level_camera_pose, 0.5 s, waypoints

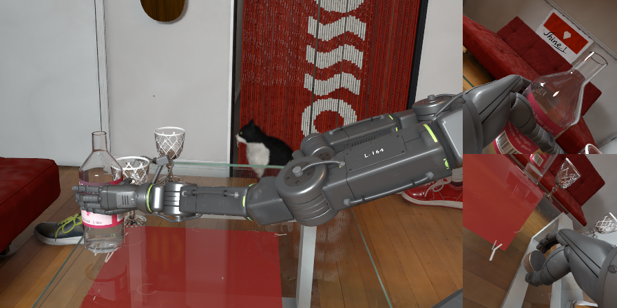R 120 552 1228, 0 100 0, -99 0 17, 49, tips 13 9 105, 20 71 105, 5 71 105, -8 33 55, -18 33 50. L -277 425 1084, -61 10 79, 79 0 61, 81, tips 13 28 92, 18 -93 103, 3 -88 105, -10 -88 102, -24 -87 87. Camera 933, 1 30 95, 100 -3 0
R530638557500600500401500517049t500500500i500500500m500500500r500500500l500500500 L431606521439510579579500561081t500500500i500500500m500500500r500500500l500500500

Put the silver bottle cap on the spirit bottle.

R530638557500600500401500517050i500498500m500498500r500501500 Lt500493504i500508503m500506500r500506500l500505502
